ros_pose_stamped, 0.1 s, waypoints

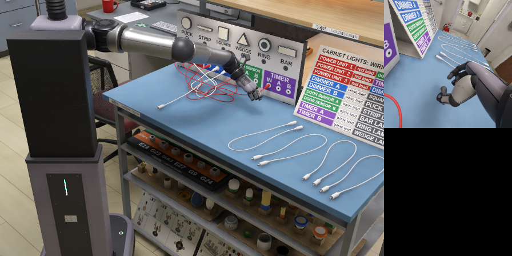R 143 -737 918, 20 -41 -89, -90 -44 0, 12, tips 14 22 91, 14 57 92, 5 36 62, -8 34 56. Base. Camera -1522 -434 1796, 85 -2 -52, -2 -100 1
pose: {position: {x: 0.1434, y: -0.7365, z: 0.9181}, orientation: {x: 0.825, y: -0.514, z: 0.200, w: 0.125}}
gripper: {position: 0.0123}
thumb: {thumb_x: 0.0144, thumb_y: 0.0217, thumb_z: 0.0906}
index: {index_x: 0.0142, index_y: 0.0571, index_z: 0.0916}
middle: {middle_x: 0.0055, middle_y: 0.0362, middle_z: 0.0621}
ring: {ring_x: -0.0083, ring_y: 0.0342, ring_z: 0.0557}
base: {forward: 0.0000, left: 0.0000, turn_left: 0.000}

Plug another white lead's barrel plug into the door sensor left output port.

pose: {position: {x: 0.1362, y: -0.7325, z: 0.9134}, orientation: {x: 0.825, y: -0.514, z: 0.199, w: 0.126}}
gripper: {position: 0.0129}
thumb: {thumb_x: 0.0146, thumb_y: 0.0217, thumb_z: 0.0906}
index: {index_x: 0.0139, index_y: 0.0578, index_z: 0.0917}
middle: {middle_x: 0.0054, middle_y: 0.0363, middle_z: 0.0617}
ring: {ring_x: -0.0082, ring_y: 0.0342, ring_z: 0.0560}
base: {forward: 0.0000, left: 0.0001, turn_left: 0.000}
